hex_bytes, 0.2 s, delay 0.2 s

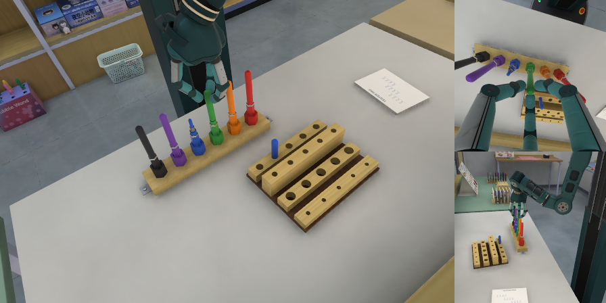R -83 375 467, 0 100 0, 96 0 29, 18, tips 0 -18 152, 15 9 152, -15 9 151. Camera 546, -9 77 64, 99 11 0

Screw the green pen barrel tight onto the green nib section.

804805805811812334DB8800800800800800800800800800
